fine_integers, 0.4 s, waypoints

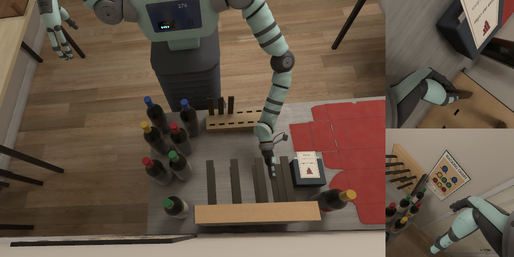R 329 -236 686, 0 0 -100, 100 0 0, 81, tips 13 -10 103, 18 89 104, 3 90 105. L 591 346 98, 96 -3 27, -28 -10 96, 4, tips 13 -31 105, 17 -48 105, 4 -47 105. Base. Camera 797 129 1140, -39 -10 -91, 2 99 -12
32919,-23639,68646,22205,22206,10,8060,1260,-1035,10330,1783,8897,10428,339,8961,10529,59105,34599,9818,10812,9376,13967,375,1346,-3150,10467,1718,-4836,10481,381,-4734,10530,0,0,0

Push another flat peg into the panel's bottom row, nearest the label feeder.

32920,-23713,68634,22224,22232,-6,8060,1258,-1031,10331,1784,8896,10429,337,8960,10529,61089,34563,9874,10953,9472,13945,0,1347,-3300,10422,1720,-4784,10445,370,-4689,10485,-10,-72,6
